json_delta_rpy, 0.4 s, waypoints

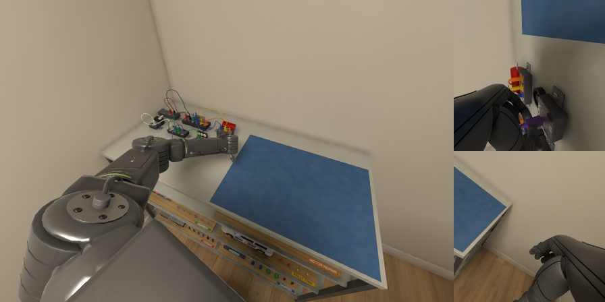R 343 -421 309, 1 0 -100, 100 1 1, 81, tips 13 -10 103, 18 89 104, 3 90 105, -11 90 102, -24 88 86. L 590 461 39, -10 75 -66, -99 -13 1, 3, tips 15 -28 91, 15 -48 92, 6 -38 53, -9 -36 47, -18 -35 43. Base. Head 37 46. Camera 116 46 624, 56 42 -72, 60 -80 0

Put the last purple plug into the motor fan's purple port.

{"right": {"position": {"x": 0.8, "y": 0.8, "z": 0.1}, "rotation": {"roll": -0.1, "pitch": 0.1, "yaw": 0.0}, "thumb": {"thumb_x": 0.0, "thumb_y": 0.1, "thumb_z": 0.0}, "index": {"index_x": 0.0, "index_y": -0.1, "index_z": 0.0}, "ring": {"ring_x": 0.0, "ring_y": -0.1, "ring_z": 0.0}}, "left": {"position": {"x": -1.0, "y": 0.0, "z": -6.2}, "rotation": {"roll": 0.2, "pitch": -1.1, "yaw": 0.0}, "grip": 0.00, "thumb": {"thumb_x": 4.0, "thumb_y": -25.6, "thumb_z": -19.0}, "index": {"index_x": 6.0, "index_y": 23.3, "index_z": -20.0}, "middle": {"middle_x": 0.0, "middle_y": 0.2, "middle_z": 0.3}, "ring": {"ring_x": -0.2, "ring_y": -0.2, "ring_z": -0.2}, "little": {"little_x": 0.3, "little_y": 0.0, "little_z": -0.1}}}
